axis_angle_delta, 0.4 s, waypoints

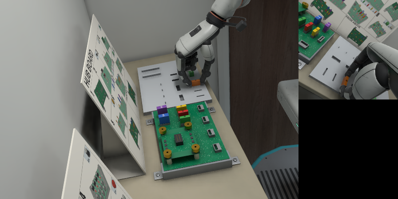R 479 -47 23, 3 0 -100, 99 12 3, 11, tips 21 42 176, 22 88 177, 9 62 102, -14 57 90, -30 56 81. Camera 528 809 561, 11 -82 -57, -99 -2 -17

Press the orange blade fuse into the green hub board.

position: 0.0 0.0 0.3; gripper: 0.0; thumb: 0.1 1.0 -0.2; index: 0.1 -0.8 -0.2; middle: 0.0 0.0 -0.7; ring: 0.0 0.1 -0.6; little: 0.1 0.1 -0.5
